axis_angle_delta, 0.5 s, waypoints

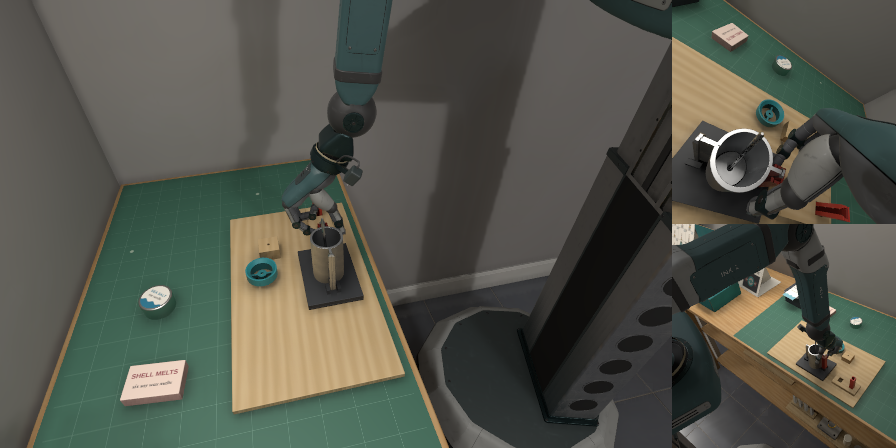R 545 84 88, -20 4 -98, 98 4 -20, 29, tips 19 -3 124, 20 45 119, 6 36 73. Camera 442 625 576, 9 -75 -65, -100 -9 -3

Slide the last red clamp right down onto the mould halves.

position: 0.2 0.0 1.4; gripper: 2.8; thumb: -0.1 0.1 0.1; index: 0.1 0.0 0.0; middle: 0.0 0.0 0.1
